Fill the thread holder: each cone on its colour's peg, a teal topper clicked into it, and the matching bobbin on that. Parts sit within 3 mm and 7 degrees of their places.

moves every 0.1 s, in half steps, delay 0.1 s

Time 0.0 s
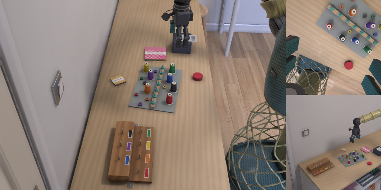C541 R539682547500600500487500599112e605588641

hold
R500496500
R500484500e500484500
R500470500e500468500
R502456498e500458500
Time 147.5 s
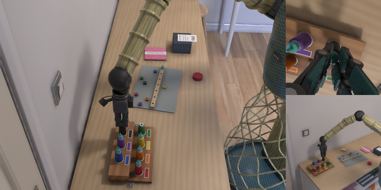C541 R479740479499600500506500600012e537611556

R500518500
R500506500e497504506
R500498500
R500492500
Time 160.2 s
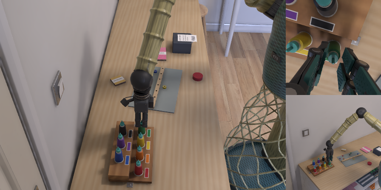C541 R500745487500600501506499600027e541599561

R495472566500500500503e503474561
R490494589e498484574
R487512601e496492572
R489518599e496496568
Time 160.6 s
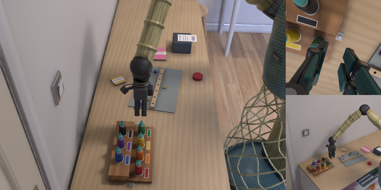C541 R499740499500600500506500600030e542595571

R491520598e497500566
R491524598e497502566
R489526601e497506566
R489526599e499506564
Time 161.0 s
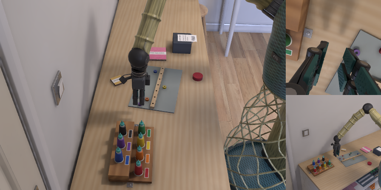C541 R496745523500600500506500600030e541595590

R489526597e499508564
R490526591e499512560
R490528585e498514552
R493530566e498516538
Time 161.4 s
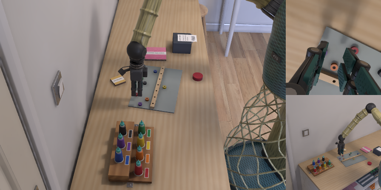C541 R494751544500600500506500600030e541598603

R495528544
R498518520
hold
hold
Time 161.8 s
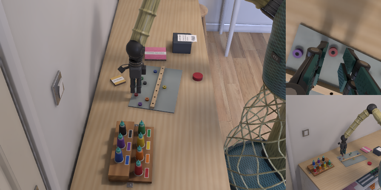C541 R493756552500600500506500600030e540600606

R502512498
R502526498500500502500
R502532498
R500528498
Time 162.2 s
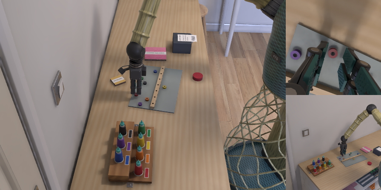C541 R493759552499600500506500600030e538602604

R502520498
R502512498
R500504500
hold
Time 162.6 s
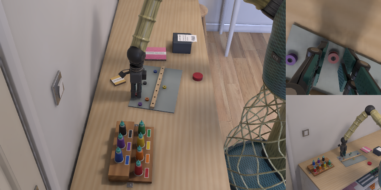C541 R493763552499600500506500600030e537604602

R500500500500500500483
hold
hold
hold
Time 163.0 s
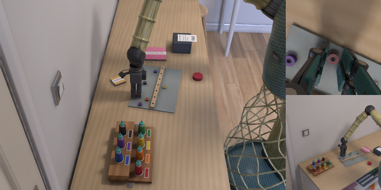C541 R493763552499600500506500600016e537605602

hold
hold
R500474498e508488517
R500448496
R502428480
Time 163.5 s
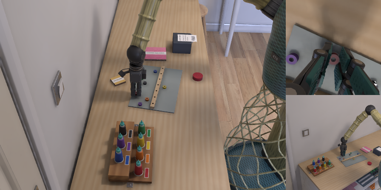C541 R493760552499600500506500600016e538604604

R505422458
R504432430e515464475
R504450412
R505466402
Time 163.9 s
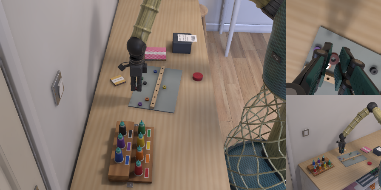C541 R494744539499600501506499600016e542594599

R503474398e497496433
R506480394e495504433
R504484394e496506431
R504486396e498508429
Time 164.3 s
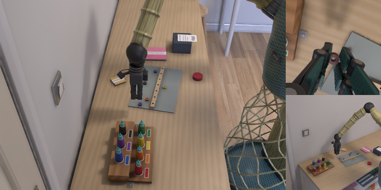C541 R494740519500600501506499600016e542593588

R504484396e500508432
R506484396e500510430
R506484396e502512430
R504486394e504514430
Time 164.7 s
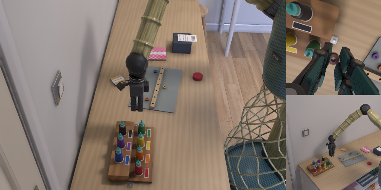C541 R495736496500600501506499600016e542595572

R504486396e504518430
R504486396e506518428
R506484396e508520430
R506484394e510524429
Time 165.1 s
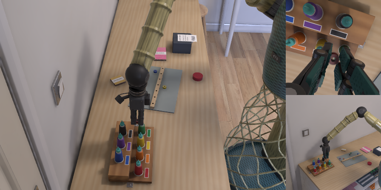C541 R496733471500600501506499600016e543600553

R504486396e510528429
R504490396e512532427
R504496396e512538425
R503512402500500502500e512546427
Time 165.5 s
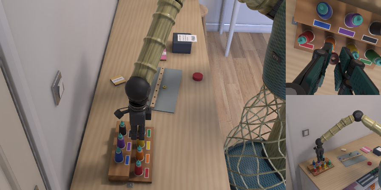C541 R497731448500600501506499600016e546607537

R504524412e510552433
R503538440
R500540468
R499526490
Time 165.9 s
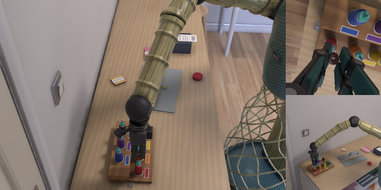C541 R497738434499600501506499600016e547618525

R500508498
hold
hold
R500506502
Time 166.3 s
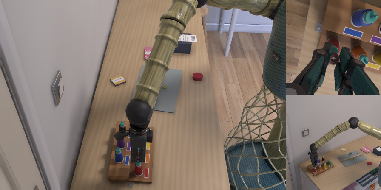C541 R497739434499600501506499600016e547618525

R500514502
R500518502
R500518500
R500516500
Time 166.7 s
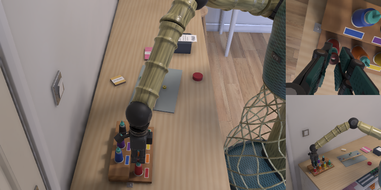C541 R497743434499600501506499600016e546620524

R500516500
R500514500
R500510500
hold
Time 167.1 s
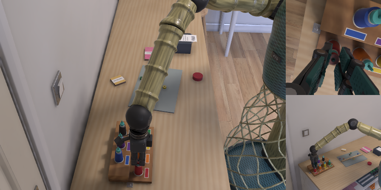C541 R497745434499600501506499600016e546622523

R502502500
hold
hold
R500502500500500498512
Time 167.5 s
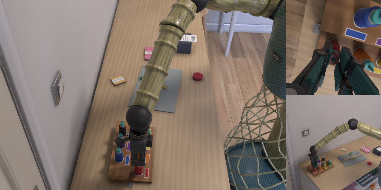C541 R497745434499600501506499600016e546622523

hold
hold
hold
hold
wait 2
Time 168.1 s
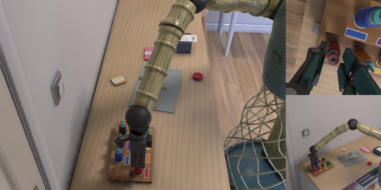C541 R497746434500600501506499600028e546623523

R502474502
R503448508e504462521
R504432535e499442544
R509438567e497428562
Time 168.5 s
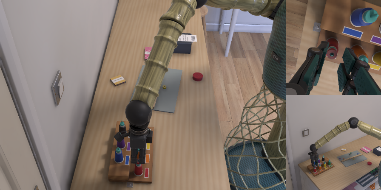C541 R497739435499600501506499600028e546619525

R510460594e496426576
R512486606e493440580
R512502608e491452580
R512510610e492460576
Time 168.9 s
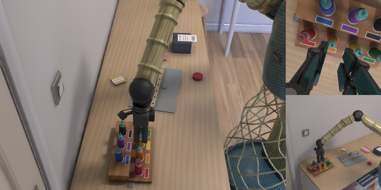C541 R500732456499600500506500600028e546604540

R512514612e494464574
R512514612e496468574
R512514610e498472572
R512516608e500474570
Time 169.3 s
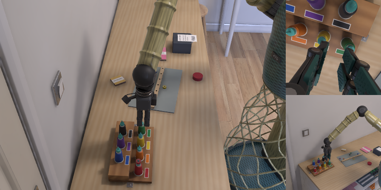C541 R502735479499600500506500600028e544596556

R512516608e500476570
R512514608e502478569
R512514610e504480569
R512514610e504482569
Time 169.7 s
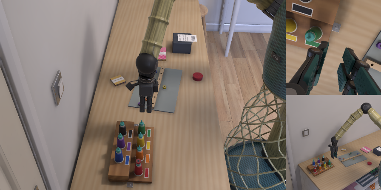C541 R505739506499600500506500600028e545589575

R512516608e504484569
R512516608e506486569
R514516608e508490569
R512514610e510490570
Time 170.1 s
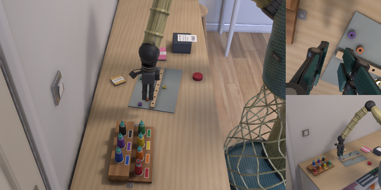C541 R507742527500600500506500600028e546587587

R512514610e512492570
R512514608e512494570
R512514608
R512516608
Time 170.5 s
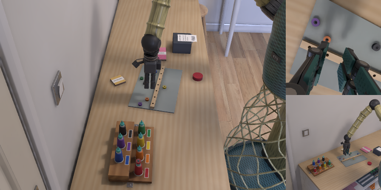C541 R510745554500600500506500600028e549585606

R512516608e516500572
R512514608e518504574
R512516610e522502577
R512518608e522506573
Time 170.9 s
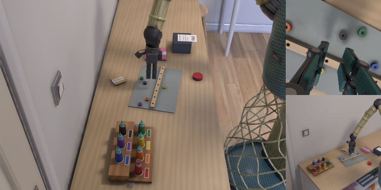C541 R513748575500600500506500600028e552586619

R513520604e521510569
R511522596
R510524576
R506524551
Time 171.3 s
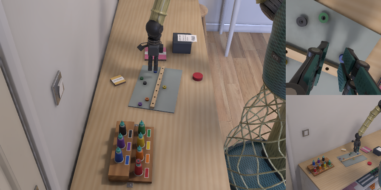C541 R515753596500600500506500600028e556588634

R501516524
hold
hold
R502498498500500500500
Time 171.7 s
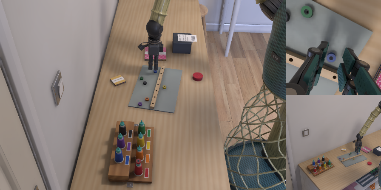C541 R516756601500600501506499600028e557590637

hold
R500502500
R500512498
R500522498e486518498
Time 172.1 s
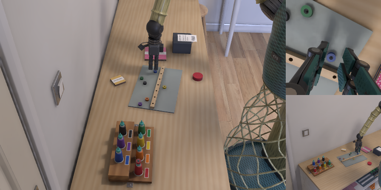C541 R516756601500600500506500600028e557590637

R500528498e484522496
R502528500e483520490
R502520500e487512490
R500510498e493506493
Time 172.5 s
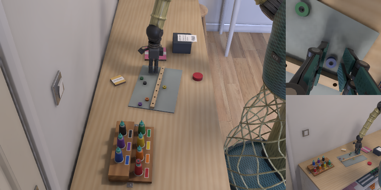C541 R516762601500600500506500600028e553595636

Re496504496
hold
R500498500500500500489
hold
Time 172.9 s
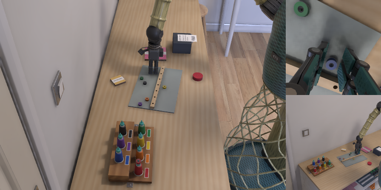C541 R516763601500600500506500600028e552595635

hold
hold
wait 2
R502476498
R501450492
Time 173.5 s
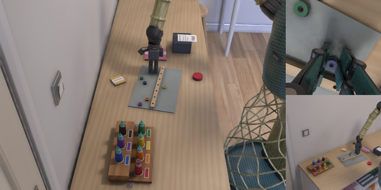C541 R516763601500600500506500600020e553594636

R492440463
R484444430
R476456407500500500500e493480457
R473468398e483490450
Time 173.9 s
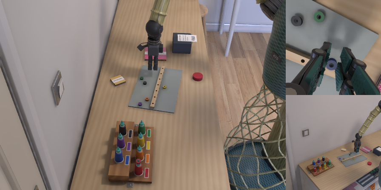C541 R514752594500600500506500600020e556588634

R473474398e478496441
R473476396e479498435
R474478394e479500435
R476478393e479502437
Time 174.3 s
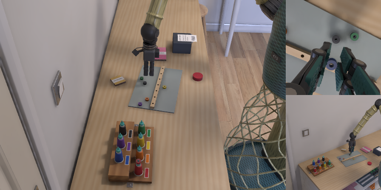C541 R507745569500600501506499600020e551587617

R473478396e481502437
R473478396e483506438
R473478396e485508438
R474478394e485508436
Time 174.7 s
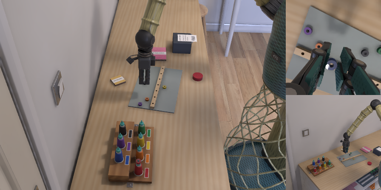C541 R501741546500600501506499600020e547587603

R473478396e485510436
R473478396e487512436
R473478396e489514436
R473478396e489516434
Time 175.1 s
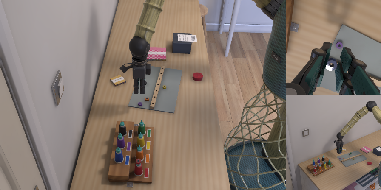C541 R496736524500600501506499600020e544590588

R473478396500500502500e489518432
R473478396e491520433
R476480395e493522433
R474480394e494526431
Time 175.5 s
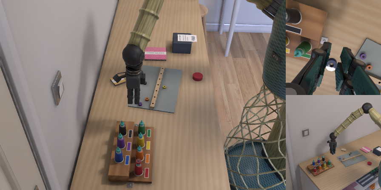C541 R490732501499600501506499600020e542594573

R473480396e496528429
R473478396e498528429
R475478397e498532427
R473478396e500536426
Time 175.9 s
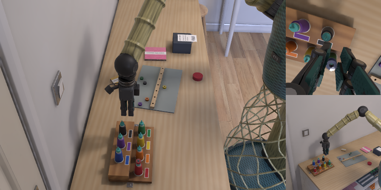C541 R484727478500600501506499600020e541601558

R474484394e502544424
R473490396e503550420
R475502401e503560420
R476516409e502568424
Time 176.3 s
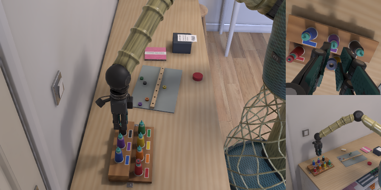C541 R479724459500600501506499600020e541609545

R483534436e500564444
R490542467
R497530490
hold
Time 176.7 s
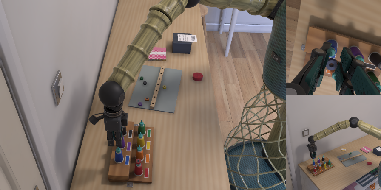C541 R475731444500600501506499600020e542623531

hold
hold
hold
R498500502
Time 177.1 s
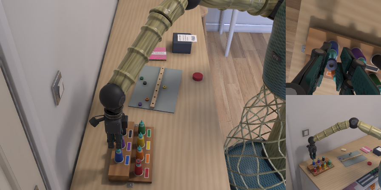C541 R475731444499600500506500600020e542623532

R498500502
hold
hold
R500506500
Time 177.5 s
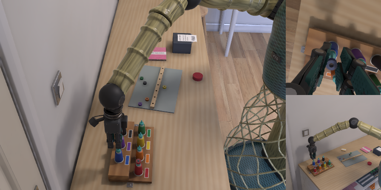C541 R475732444499600500506500600020e541623532

R498514500500500498500
R498518500
R500518500
R502518500
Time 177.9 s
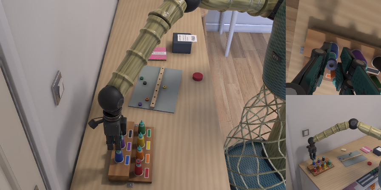C541 R474735444500600500506500600020e541626531

R502516498
R500514498
R498510500
hold
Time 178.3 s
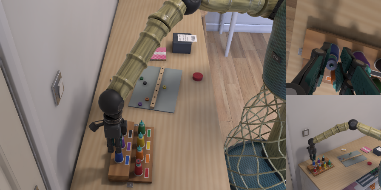C541 R475738444500600500506499600020e541628530

R500502500
hold
hold
R500502500500500500508
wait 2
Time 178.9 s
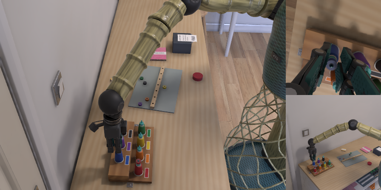C541 R475738444500600500506500600020e541628530

hold
hold
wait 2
R502476500
R503452506
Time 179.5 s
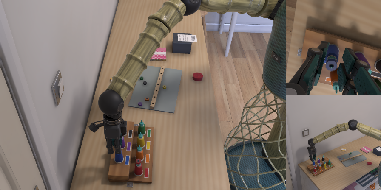C541 R474738444500600500506500600028e541628530

R509436529500502502500e502440536
R520442557500504500500
R523462583500506500500
R528486596500508498500
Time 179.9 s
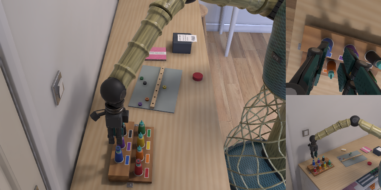C541 R476727450499600500507500600028e541616537

R531504600500508498500e497444578
R531512600500506498500e498454576
R529518602502506498500e500460570
R529520600502508498500e503464567
